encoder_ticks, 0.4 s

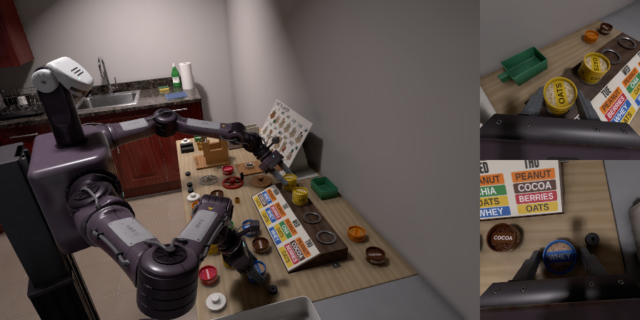R joints 102 78 -118 134 -64 -37 -27, 427 -307 34, 48 -13 -86, -26 -96 0, 71. L joints 90 12 -111 45 -22 28 -94, 753 -22 95, 38 -67 -64, -87 -50 0, 54. Torso joints 699. Base. Camera 112 -890 735, 40 80 -45, 88 -48 -7
3208,2941,710,3567,1325,1627,1745,71,3075,2187,783,2566,1795,2372,976,54,699,0,0,2048

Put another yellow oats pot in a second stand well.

3208,2943,712,3568,1326,1628,1743,51,3075,2188,783,2569,1795,2369,976,71,699,0,0,2048
